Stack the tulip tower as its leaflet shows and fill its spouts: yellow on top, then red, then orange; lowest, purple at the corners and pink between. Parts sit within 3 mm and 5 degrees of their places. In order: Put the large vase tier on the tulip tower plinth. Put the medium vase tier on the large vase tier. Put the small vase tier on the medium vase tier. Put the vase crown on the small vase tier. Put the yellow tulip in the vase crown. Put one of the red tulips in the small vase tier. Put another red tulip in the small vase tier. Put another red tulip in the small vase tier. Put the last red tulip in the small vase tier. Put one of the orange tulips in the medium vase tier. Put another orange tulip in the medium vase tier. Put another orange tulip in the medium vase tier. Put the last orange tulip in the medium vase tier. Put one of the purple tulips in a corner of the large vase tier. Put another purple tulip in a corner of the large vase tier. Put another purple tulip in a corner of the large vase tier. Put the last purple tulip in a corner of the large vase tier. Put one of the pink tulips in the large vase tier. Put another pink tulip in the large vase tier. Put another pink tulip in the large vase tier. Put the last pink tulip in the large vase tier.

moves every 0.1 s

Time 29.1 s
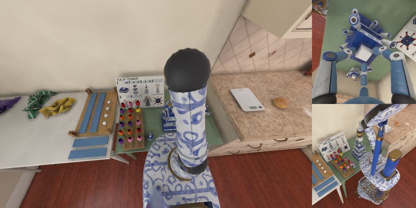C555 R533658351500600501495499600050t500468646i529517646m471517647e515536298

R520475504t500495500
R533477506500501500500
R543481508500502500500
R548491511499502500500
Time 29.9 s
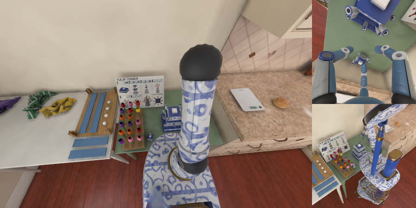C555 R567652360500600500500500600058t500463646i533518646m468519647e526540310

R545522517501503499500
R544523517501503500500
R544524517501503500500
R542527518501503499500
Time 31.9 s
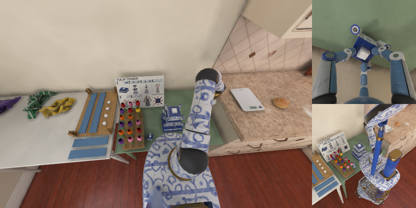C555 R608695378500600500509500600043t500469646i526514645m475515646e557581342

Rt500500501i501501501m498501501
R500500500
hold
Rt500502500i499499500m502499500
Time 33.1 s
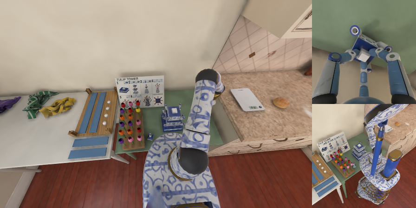C555 R609696378500600500509500600026t500480646i520511646m483509646e557581342

R500492500t500511495i484491493m513494493
R500480500
R500470500e491483495
R500468500t500507497i489493495m509497496
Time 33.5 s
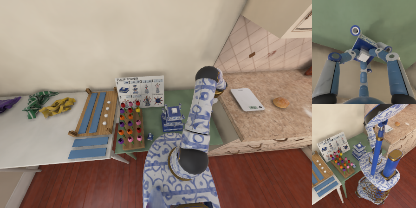C555 R608688378500600501509499600026t500480646i520511646m483509646e555577341

R500474501t500508497i487492494m510496495
R500481500t500510496i486491493m512495494
R500489500t500511495i484491492m514494493
hold
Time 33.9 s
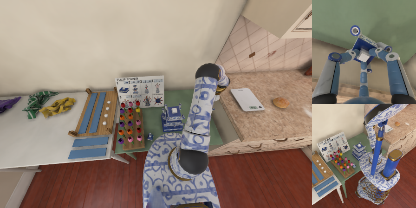C555 R608681378500600501509499600025t500480646i520511646m483510645e553572339

hold
hold
R492491497
R483481495500499500500
R473472492500498500500
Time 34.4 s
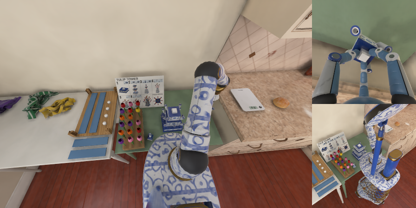C555 R605677376500600501509499600025t500480645i520511646m483510645e550568337

R466467490499498500500
R462465489499498501500
R462465489499497501500e470471477
R462465489
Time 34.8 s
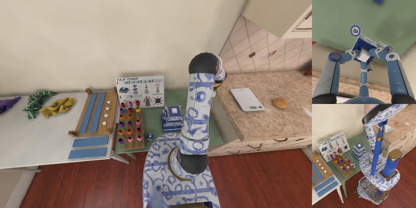C555 R590663372500600501505499600025t500480645i520511646m483510645e538554328

R461465489499498500500
R461465489499498500500
R462465490499497501500
R462466490499497501500
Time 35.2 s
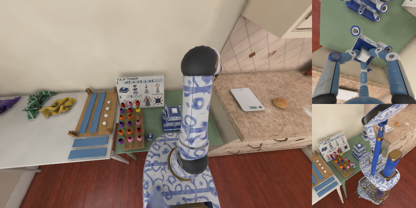C555 R573648368500600501502499600025t500480645i520511646m483510645e528543314

R461467489499497501500i483492492m514495494
R459468487
R459470487499497500500e493483462
R461477487499496500500e498487466
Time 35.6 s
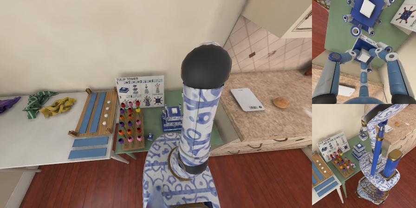C555 R556634363500600501498499600025t500481645i519511646m483510646e524534297

R465485487499497501500e503490471
R477495491500498501500
R488503495
R495507499
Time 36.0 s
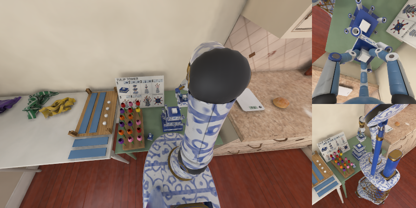C555 R545632359499600501494499600025t500481645i519511646m483510646e525531289

R499507500
R500504500t500509496m515495493
hold
hold
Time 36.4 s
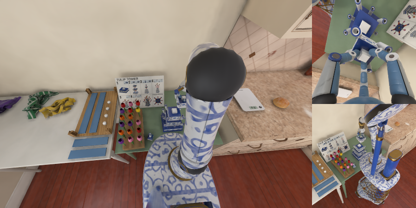C555 R545634359499600501494499600025t500481645i519511646m483510646e524532290

R491502494
R481505488
R475508485501500499500
R476509485
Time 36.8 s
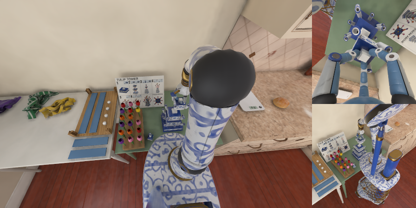C555 R538636355500600501494499600025t500481645i519511646m483510646e525530286

R482512489501500500500
R490515494i482492491m515496493
R496516498
R499515499
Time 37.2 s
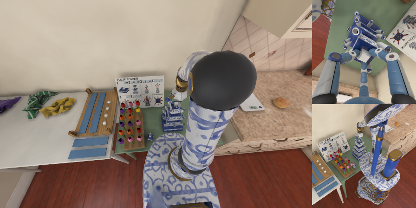C555 R533643352500600502494498600025t500481645i519511646m483510646e524531286

R501513499
R501512500
R500507500
Rt500509496i485491493m514492493
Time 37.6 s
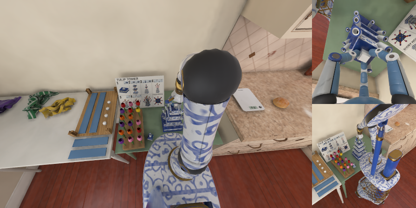C555 R533647352500600502494498600024t500481645i519511646m483510645e522532289

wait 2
Rt500505498i492496497m507496497
R500503500t500501500i499500500m500501500
R500502500t500499500i501501500m499501500
Rt500498500i501501500m499501500
R500501501t500497500i502501500m499501500
R500499500t500497500i502502500m498502500
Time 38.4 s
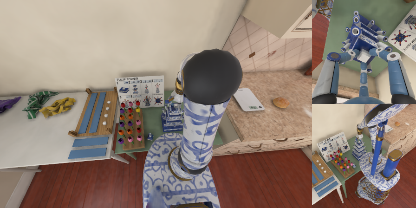C555 R533647352500600502494498600029t500479645i521512645m481511645e522532289

R500491500t500490501i507505501m492505501
R500481500t500490502i507505501m491506501
R496476497499496501500i504502501m494504501
R492477494498492502500
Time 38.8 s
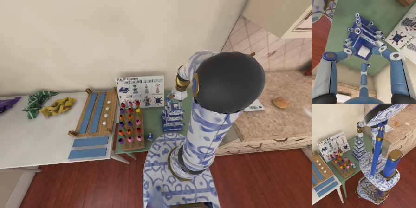C555 R531639351499600501490498600047t500469647i527516646m473516646e526530284

R487481492497488503500
R483486489496484504500
R481492487495483504500
R480496486495483505500
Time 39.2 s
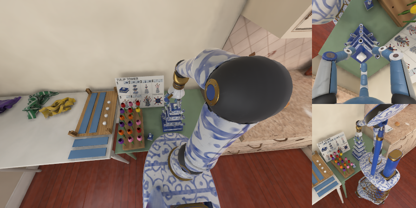C555 R524634346494600495468503595047t500469647i527516647m473516647e530529279

R477503484495483505500
R475509481495482505500
R472517478495482505500
R470524475496483505500
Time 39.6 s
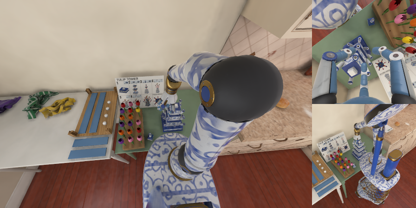C555 R512639337489598486444506583047t500469647i527516647m473516647e528529280

R470529475496484505500
R471532476495483505500
R473534480495483505500e467509519
R476534484496483505500
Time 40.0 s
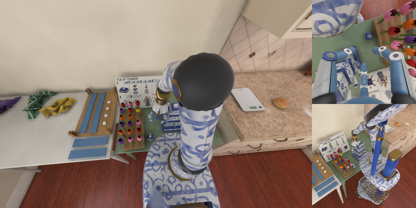C555 R500653327488596476424506565047t500468647i527516647m473516647e518532286

R479534487496483505500
R481534489496483505500
R482534491496483506500
R483534492496483506500
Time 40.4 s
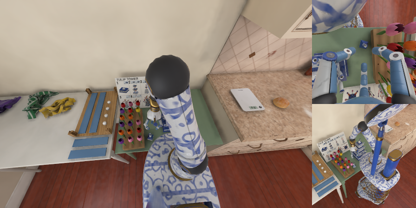C555 R492668322488594467410504543047t500468647i527516647m473516647e505539297

R484533492496484505500
R486532494497486504500
R490527496498490503500
R494519497499494502500e488515512
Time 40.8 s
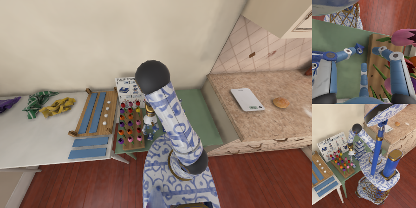C555 R486681319491591460403501525047t500468647i527516647m473516647e496549308

R497510499
hold
R501500500500500501500
hold
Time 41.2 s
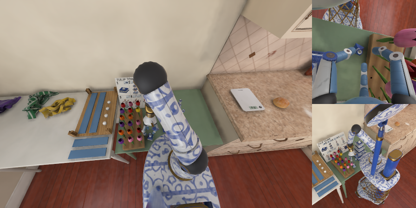C555 R486682319490591460403500524047t500468647i527516647m473516647e494551310

hold
R502510500t500503500i497499500m502498500
R504521499t500505500i496498500m504497500
R503526499
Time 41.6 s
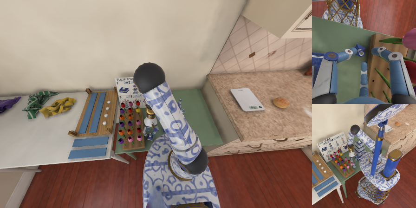C555 R487688319490591460403500524041t500472647i524514647m475514647e494554313

R502526499t500503499i496497499m504498499
R502523500t500501500i499499500m502499500
R501518500
R500509500
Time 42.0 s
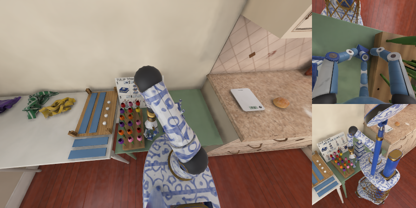C555 R487697318490591460403500524036t500474647i523513647m477513646e492561320

hold
R500500500
hold
Rt500503500i498499500m502499500
Rt500508500i493496500m507496500
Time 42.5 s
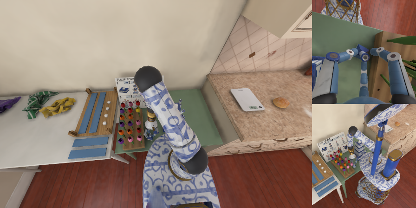C555 R487698319490591460403500524034t500475647i522513647m478512647e492562321

R500500500t500512500i490494500m510494500
R500501500t500512500i489494500m511494500
Rt500503499i496498499m504498499
R500501500t500505496i492495495m507496495
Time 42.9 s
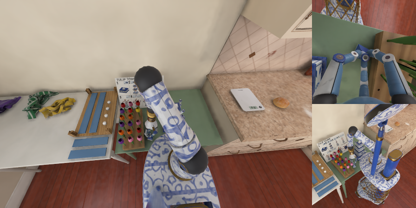C555 R487698319490591460403500524016t500484647i514508647m486508647e492562321

R500502500t500510494i486492491m512492492
Rt500512494i485491491m514491491e497502499
R501499500
R500489499i487491492m513492493
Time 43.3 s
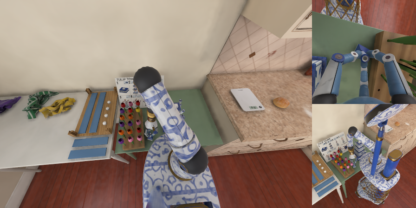C555 R488697319490591460403500524013t500485645i512508646m488507645e491562320

R500478500
R500471500
R501470500500500500500
R501475500
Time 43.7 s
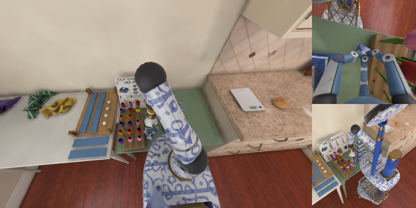C555 R488685319490592461403499524013t500485646i512507645m488507646e495553313

R500481500
R499490500
R500497500
Ri488491492m512491492
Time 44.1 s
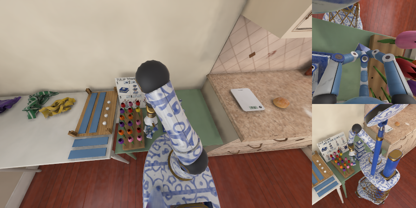C555 R487682319490591461403500524013t500485646i512507645m488507645e496550310

hold
hold
hold
R503487503
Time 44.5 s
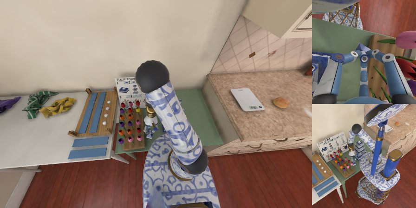C555 R488681319490591460403500524012t500485646i512507645m488507645e496550310

R507473507500499500500t500512494i489491493e508485484
R511461511501497500500
R513454514501497499500
R515451516500496499500
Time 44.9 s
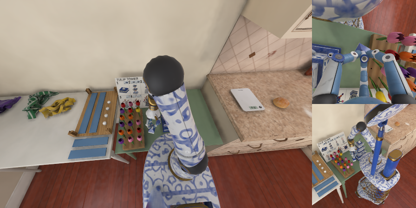C555 R492664324491592462402499521012t500485646i512507645m488507645e503542301

R516451517500496499500
R519452519501496499500
R522454521501495499500
R524456524500495499500i490491493m511491493
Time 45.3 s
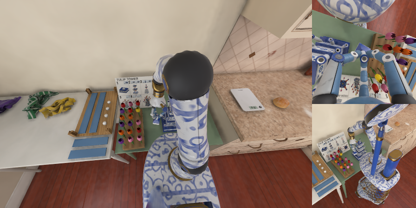C555 R501643332494593463401500515012t500485646i512507645m488507645e513535293

R526459526500494499500
R528461528501494499500
R530463528501494499500
R531464528501493499500e502501506
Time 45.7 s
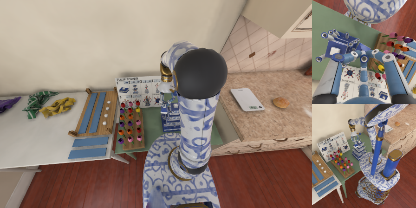C555 R513627344498593464400500506012t500485646i512507645m488507645e519533293

R532466528501492499500e500503508
R531472525502492498500
R528481521502492498500
R520493514501494499500
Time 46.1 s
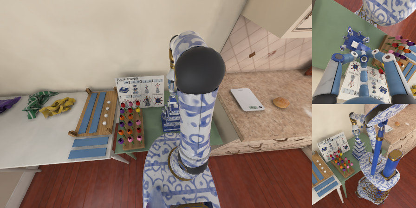C555 R526616354503594466400501495012t500485646i512507645m488507645e519534296

R511504508501496499500
R504508504i490491494m511490493
R501508501
R500505500500500500500
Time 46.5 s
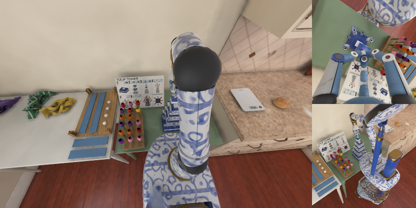C555 R528620355504594467400502492012t500485646i512506645m488506645e519535298

hold
hold
R506505494503500500500
R511512489505500499500
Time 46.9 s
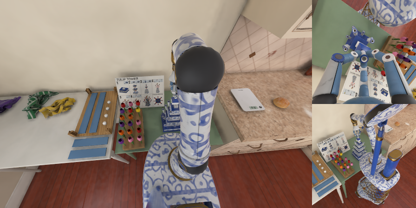C555 R529622353505595469400502493012t500485646i512506645m488506645e520535297

R510516489505499499500
R506518494503499499500
R503518498
R501516500501500500500
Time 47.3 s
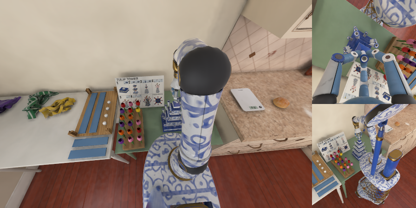C555 R532629351506596473400504492013t500485646i513507645m488506645e521534295

R500514500
R500512499
R500507500t500513494i491490494m510490493
hold
hold
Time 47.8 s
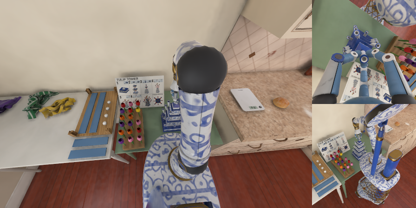C555 R532633352506596474400504492012t500485646i513506645m489506644e520534296

Rt500510495i493493496m506493496
Rt500504499i497498499m502498499
R500503500t500499500i500501500m499500500
R500502499t500499500i501501500m499501500
Rt500499499i501501499m498501500
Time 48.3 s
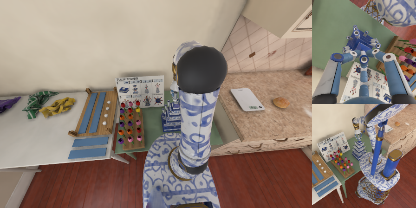C555 R532633351506596474400504492016t500482646i514507645m487507645e520534296

R501497500t500498499i502501499m498501500
R501488500t500494500i505503501m494503501
R498479501t500488500i510506501m488507501
R488472503501500500500t500487501i513508502m487508502
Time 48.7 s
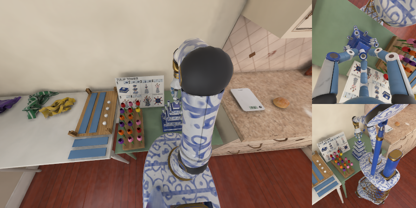C555 R531627352506596474400504492033t500473646i521511646m479512646e521533294

R476471507503499501500m490506501
R462479512505498501500
R452491514507497501500t500498500m497502500
R448505513509497501500i501501500e485501498
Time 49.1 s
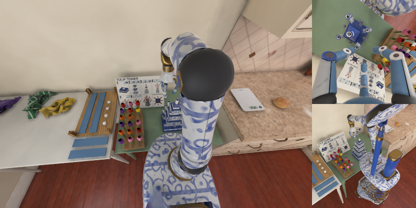C555 R514620357506598483401504489050t500467647i528516647m471516646e520533291

R449517510510497502500
R453527507510497502500
R455532505510496502500
R455533507510496502500
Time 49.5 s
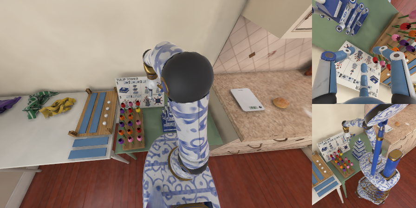C555 R493632361505600497401504484051t500466646i529516647m471517646e513534292

R455532510510497503500
R456530514510497503500
R456529517509497502500
R458528519509497502500e469519511
